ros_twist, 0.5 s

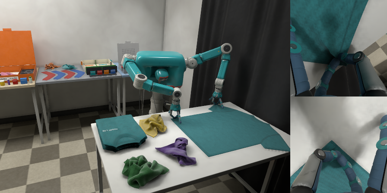R 381 100 811, 1 0 -100, -33 95 0, 0, tips 0 -3 119, 89 0 114, 0 5 117, -89 0 114. L 119 528 812, 0 -1 -100, 32 -95 1, 0, tips 0 7 121, 95 0 110, 0 -7 120, -92 0 112. Base. Camera 1864 -230 1615, -92 6 -39, 5 100 3

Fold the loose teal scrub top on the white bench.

right_twist: {linear: {x: 0.000, y: 0.000, z: 0.000}, angular: {x: 0.00, y: 0.00, z: 0.00}}
right_gripper: {position: 0.000}
right_thumb: {thumb_x: 0.000, thumb_y: -0.023, thumb_z: 0.019}
right_index: {index_x: 0.016, index_y: 0.000, index_z: -0.012}
right_middle: {middle_x: 0.000, middle_y: 0.034, middle_z: 0.028}
right_ring: {ring_x: -0.016, ring_y: 0.000, ring_z: -0.012}
left_twist: {linear: {x: 0.000, y: 0.000, z: 0.000}, angular: {x: 0.00, y: 0.00, z: 0.00}}
left_gripper: {position: 0.000}
left_thumb: {thumb_x: 0.000, thumb_y: -0.013, thumb_z: -0.011}
left_index: {index_x: -0.009, index_y: 0.000, index_z: 0.007}
left_middle: {middle_x: 0.000, middle_y: 0.019, middle_z: -0.015}
left_ring: {ring_x: 0.015, ring_y: 0.000, ring_z: 0.012}
cmd_vel: {linear: {x: 0.000, y: 0.000}, angular: {z: 0.000}}
